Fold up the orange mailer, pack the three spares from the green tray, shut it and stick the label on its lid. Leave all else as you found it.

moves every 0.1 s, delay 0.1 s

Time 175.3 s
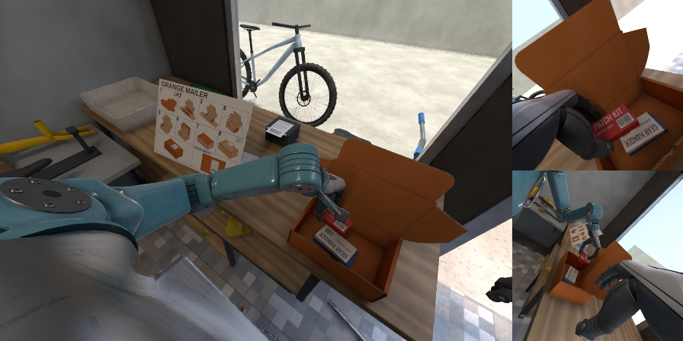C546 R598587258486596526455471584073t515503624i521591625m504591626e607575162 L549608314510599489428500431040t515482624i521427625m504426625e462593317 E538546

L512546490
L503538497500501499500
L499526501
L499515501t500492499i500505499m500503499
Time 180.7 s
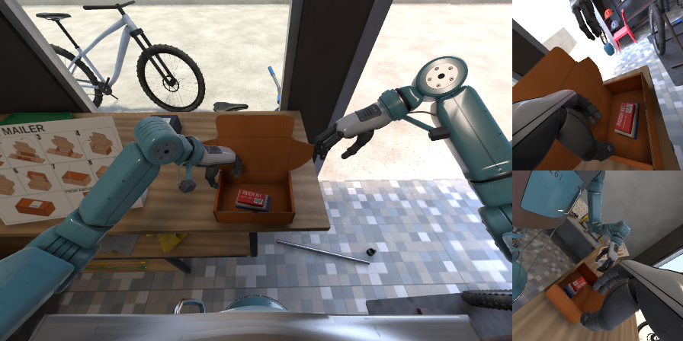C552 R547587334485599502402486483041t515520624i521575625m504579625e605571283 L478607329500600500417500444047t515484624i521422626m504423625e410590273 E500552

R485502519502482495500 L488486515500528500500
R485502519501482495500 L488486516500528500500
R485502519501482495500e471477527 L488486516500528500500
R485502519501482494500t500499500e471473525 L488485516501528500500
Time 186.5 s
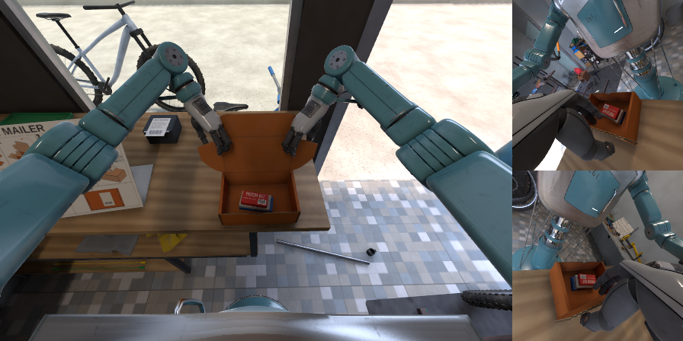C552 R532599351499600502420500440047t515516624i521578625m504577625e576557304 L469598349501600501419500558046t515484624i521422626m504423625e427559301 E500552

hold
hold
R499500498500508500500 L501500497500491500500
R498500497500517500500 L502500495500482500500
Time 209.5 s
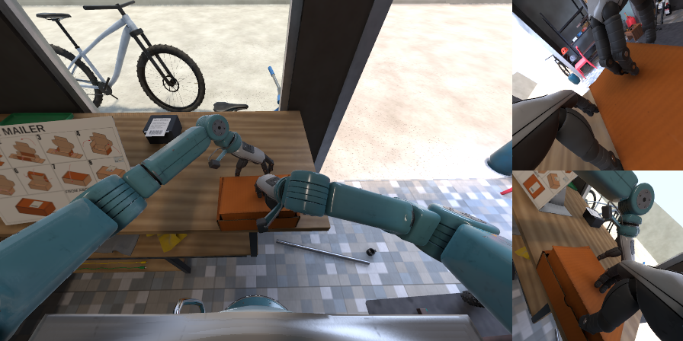C552 R508619313503600494458507590057t515511625i521585625m504583625e588586283 L497630349500600500401500489091t515507624i521403627m504399625e433580292 E500552

R500509493493499497500
R500509495i500497500
R500509496
R500507497i501497500
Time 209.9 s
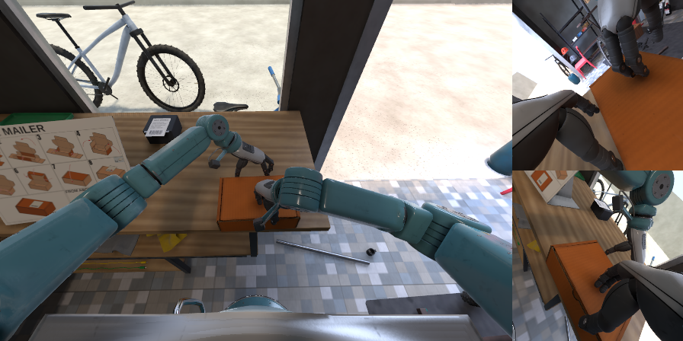C552 R508623311506599488457513589057t515511625i521584625m504583625e587587282 L497630349500600500401500489091t515507624i521403627m504399625e433580292 E500552

R500504498i501497500
hold
hold
hold
R507482509502505501500t500505500i499494500m500495500 L496487503t501493500i500498498m500505500
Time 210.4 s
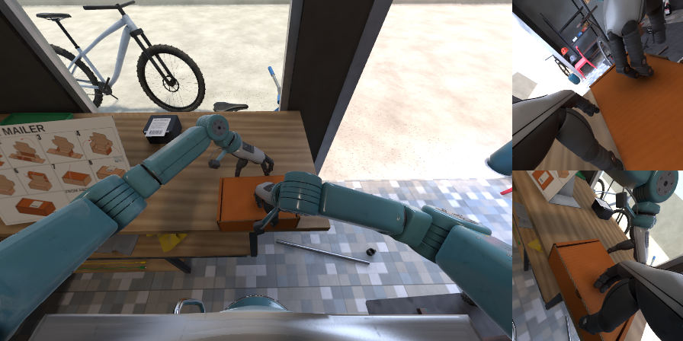C552 R508623310506599488457513589056t515511625i522582625m504583625e587587282 L497630349500600500401500489091t515507624i521403627m504399625e433580292 E500552

R515466519505511502500t500511500i499489500m500489500 L493475506t501488500i500504498m500511500
R523470530510517503500t500511500i500488500m500488500e513488504 L490469507t500488500i500504498m500512500
R529485537513521504500t500509500i500495500m500495500e518493497 L488472504500499500500t500488500i500504498m500512500
R536490540515522505500t500504500i500496500m500495500 L484476496500498500500t500488500i500507499m500512500
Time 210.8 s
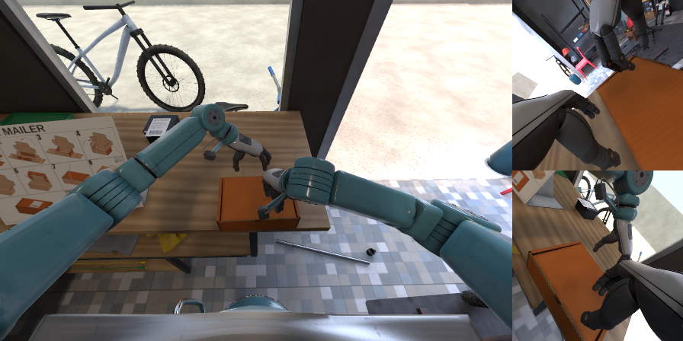C552 R515613320501600497474503597036t515521625i521571625m504572625e592583283 L494620351500600500401500489071t515495624i521408626m504410625e429576294 E500552

R540490539516522505500t500499500i500499500m501500500 L480482488499498500500t500488500i500512500m500512500
R544487537518520505500t500504499i500495499m500497500 L477487483499498500500t500489500i500513500m500512500
R547487536519519504500t500502500i500499500 L476490481500497500500t500491500i500512500m500510500
R550485533520517503500t500505499i500498500e525493483 L476491480500497500500t500497500i500511500m500505500
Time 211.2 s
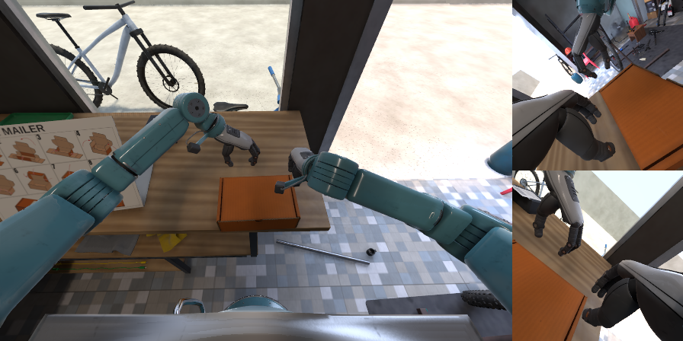C552 R532608337495598522505479598030t515524624i521567625m504570625e602582277 L486612346500600500401500485044t515482624i521421625m505425625e417577289 E500552

R552483530522515502500t499500500i500502500e527491481 L476491480499497500500t500498500i500505500m500503500
R555481526523512501500t500499500i500501500e529490476 L476490480499498500500t500497500i500505500
R557482522524509500500e529489473 L476490480500498500500i500501500m500502500
R557483517525505498500e530486469 L476490480500497500500t500499500i500502500
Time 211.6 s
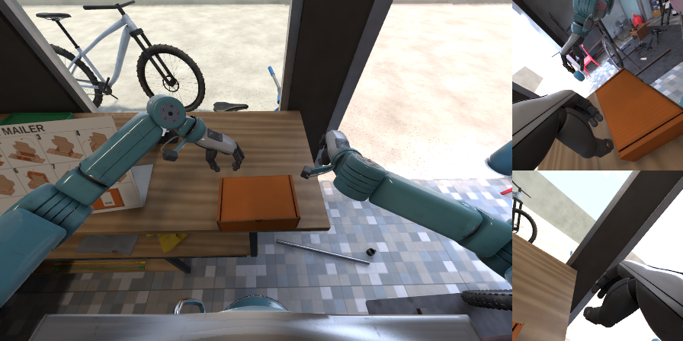C552 R555600351500586552525450583028t515525624i521568625m504569625e614578267 L476608337500600500402500481033t515478624i521429625m505429625e405578282 E500552

R557484512526502496500e529483467 L476491480499497500500t500497500i500502500m500502500
R556488506525497493500 L477490481499497500500t500499500i500501500m499500500
R552494499523491491500 L478492482
R545504491518485488500 L486495489500499500500t500501500m500499500
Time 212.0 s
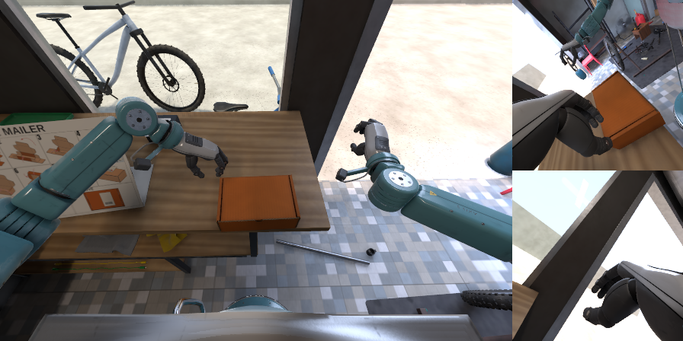C552 R579594357504561579521422560029t515525624i521569625m504569625e626569253 L466604329500600500403500477030t515476625i521431625m504431625e395577275 E500552

R536512486513483486500 L495498496
R521511490506489490500
hold
R499500500500499500500
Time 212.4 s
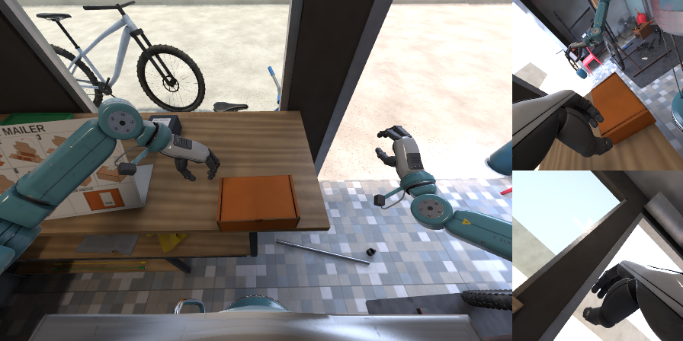C552 R591597353497549587498413549029t515525624i521569625m504569625e631563246 L463603327500600500403500476031t515476625i521430625m504430625e394576274 E500552

hold
hold
hold
B501502503
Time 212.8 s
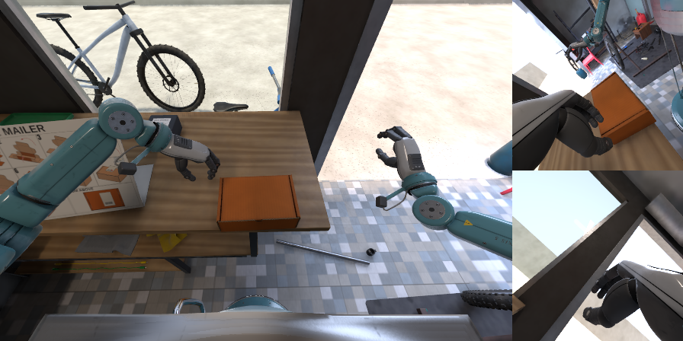C552 R591597353496549587498413549029t515525624i521569625m504569625e631563246 L463603327500600500403500476031t515476625i521430625m504430625e394576274 E500552

B503507511
B506514523
B509521536
B512528547
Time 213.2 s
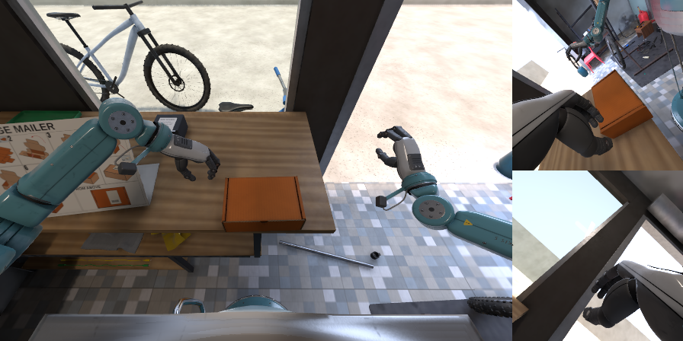C552 R591597353496549587498413549029t515525624i521569625m504569625e629563249 L463603327500600500403500476031t515476625i521430625m504430625e391576273 E500552

B514534556
B515538563
B516541569
B517543572
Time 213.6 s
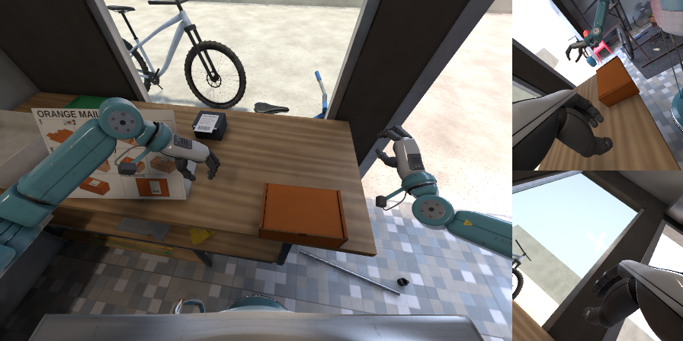C552 R591597353496549587498413549029t515525624i521569625m504569625e628563251 L463603327500600500403500476031t515476625i521430625m504430625e390576271 E500552

B518545574
B518545574
B517543572
B515540567
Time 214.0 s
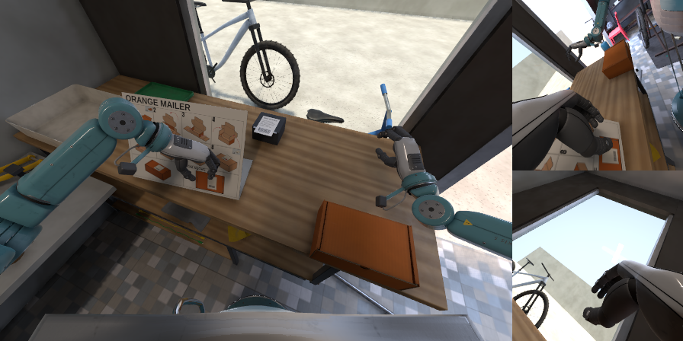C552 R591597353496549587498413549029t515525624i521569625m504569625e628563250 L463603327500600500403500476031t515476625i521430625m504430625e390576271 E500552

B514536560
B513531552
B510525542
B508518531
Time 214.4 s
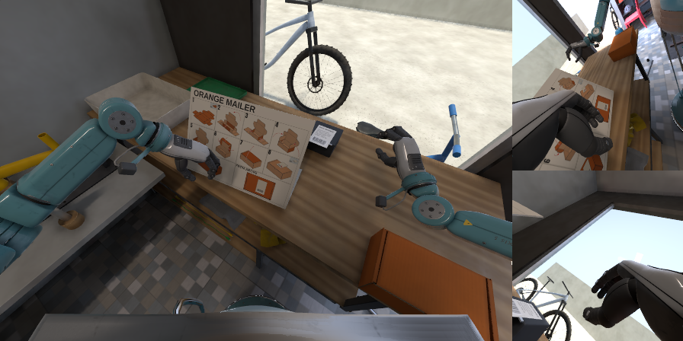C552 R591597353496549587498413549029t515525624i521569625m504569625e630563248 L463603327500600500403500476031t515476625i521430625m504430625e392576272 E500552

B505511519
B502504508
hold
hold
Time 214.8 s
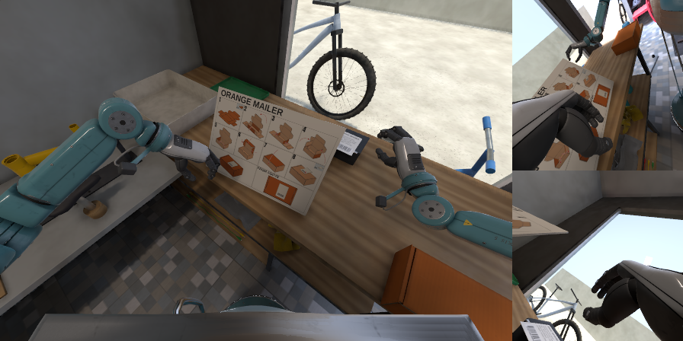C552 R591597353496549587498413549029t515525624i521569625m504569625e631563246 L463603327500600500403500476031t515476625i521430625m504430625e394576274 E500552

hold
hold
R492521505
R485542510
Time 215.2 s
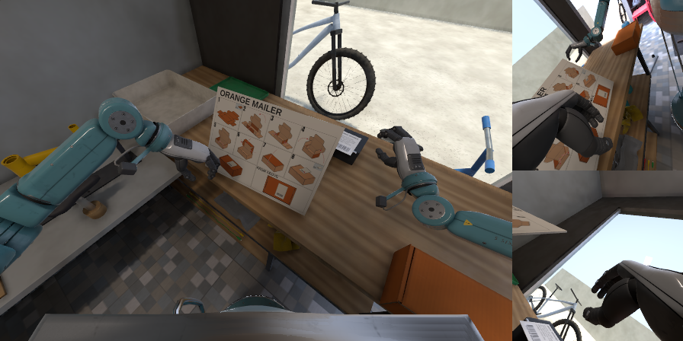C552 R591597353496549587498413549029t515525624i521569625m504569625e630566247 L463603327500600500403500476031t515476625i521430625m504430625e394576274 E500552

R480552512
R480550514500501500500
R479548518
R480542522
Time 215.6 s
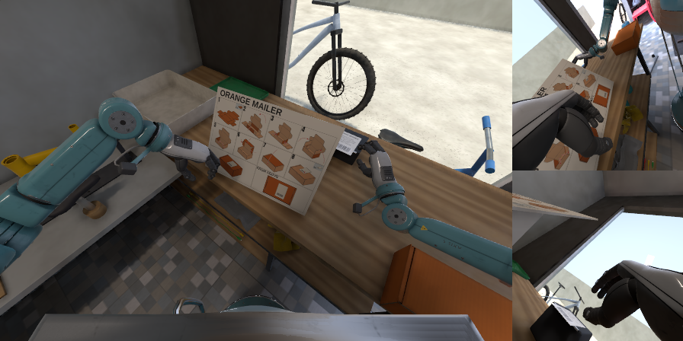C552 R583619359496549587498413549029t515525624i521569625m504569625e617583253 L463603327500600500403500476031t515476625i521430625m504430625e394576274 E500552

R487526517500500500500
R496510509
R501502503
hold
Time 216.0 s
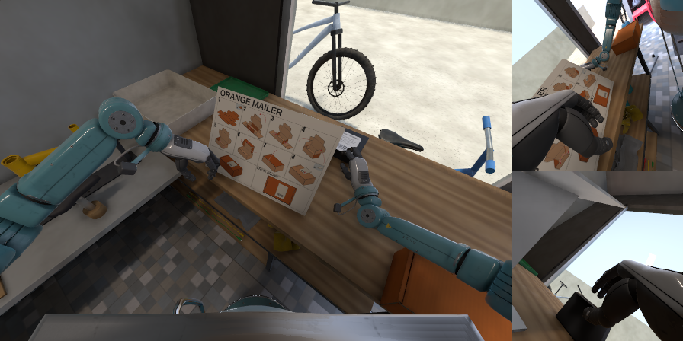C552 R578628365497548587498412548029t515525624i521569625m504569625e610588258 L463603327500600500403500476031t515476625i521430625m504430625e394576274 E500552

hold
hold
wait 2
R502500499
hold
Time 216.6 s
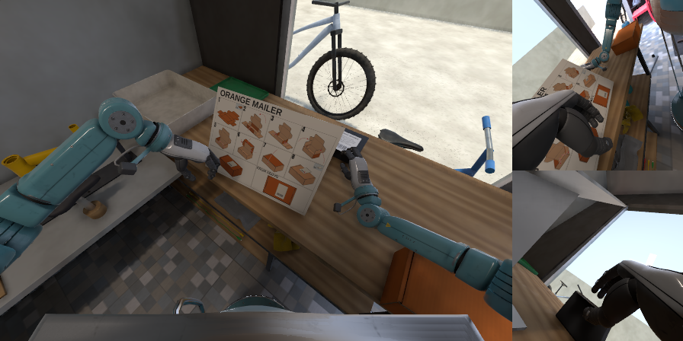C552 R578628365497549587498413549029t515525624i521569625m504569625e610588258 L463603327500600500403500476031t515476625i521430625m504430625e394576274 E500552

hold
hold
R501500509
R502500518
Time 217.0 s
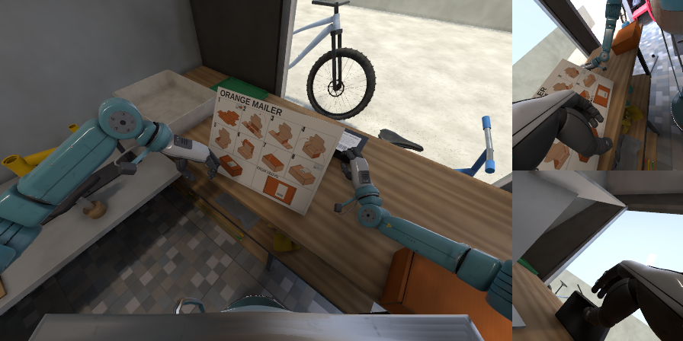C552 R579628365497549587498413549029t515525624i521569625m504569625e610588258 L463603327500600500403500476031t515476625i521430625m504430625e394576274 E500552

R502500523
R503500522
R502500519
R502500516500501500500
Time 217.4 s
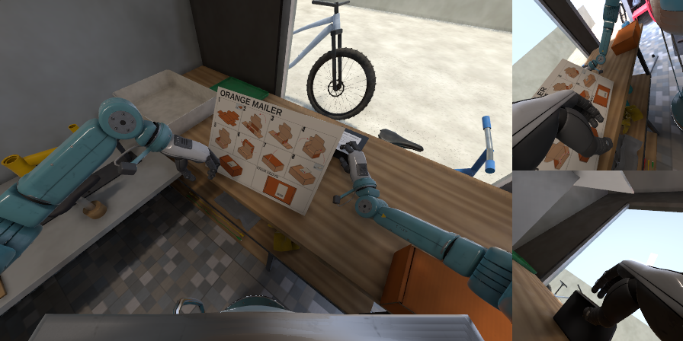C552 R580628374497549587498413548029t515525624i521569625m504569625e605589265 L463603327500600500403500476031t515476625i521430625m504430625e394576274 E500552

R501500510
R501500503
hold
Rt500502500i500498500m500497500
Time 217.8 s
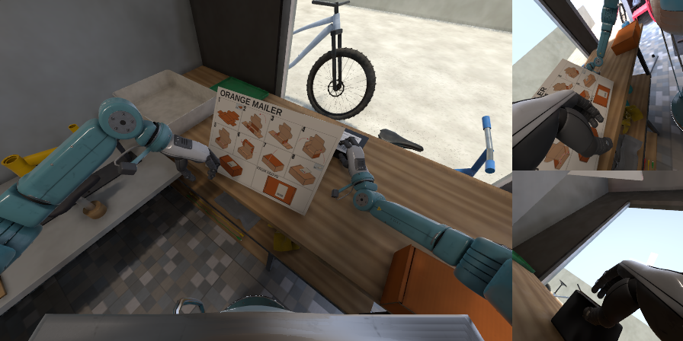C552 R580628377497549587498413548029t515525624i521569625m504569625e604589267 L463603327500600500403500476031t515476625i521430625m504430625e394576274 E500552

R500500500t500505500i500496500m500495500
Ri500496500
Rt500504500i500496500m500495500
Rt500504500i500495500m500495500
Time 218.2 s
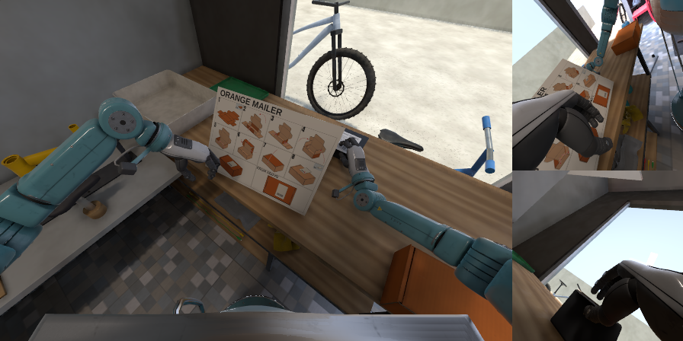C552 R580628377497549587499413549021t515529624i521565625m504564625e604589267 L463603327500600500403500476031t515476625i521430625m504430625e394576274 E500552

Rm500495500
Rt500504500i500495500m500495500
Rt500504500i500495500m500495500
Rt500504500i500495500m500495500
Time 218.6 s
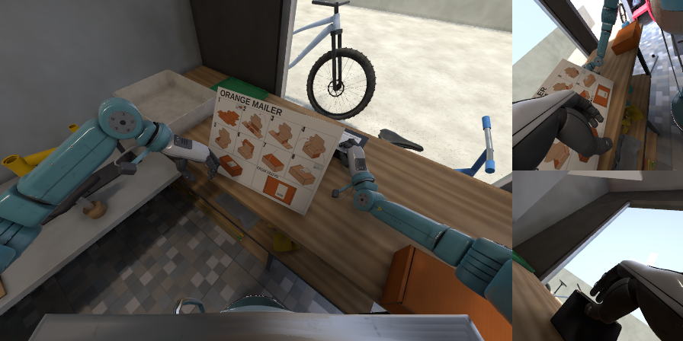C552 R580628377497549587499413549011t516533624i521560625m504558625e604589267 L463603327500600500403500476031t515476625i521430625m504430625e394576274 E500552

Rt499504500i500495500m500495500
Rt499504500i500495500m500495500
Rt500504500i500495500m500500499
Rt500501499i500499499m500498499
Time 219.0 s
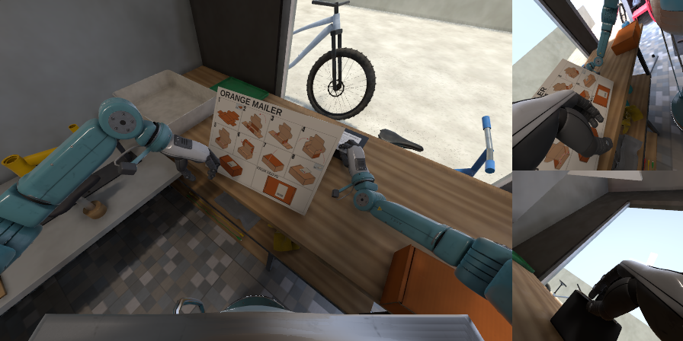C552 R580628377497548587499412548002t515537625i521554626m504554626e604589267 L463603327500600500403500476031t515476625i521430625m504430625e394576274 E500552

Rt501504499i500498499m500497499
hold
Rm501498499
Rt500503499
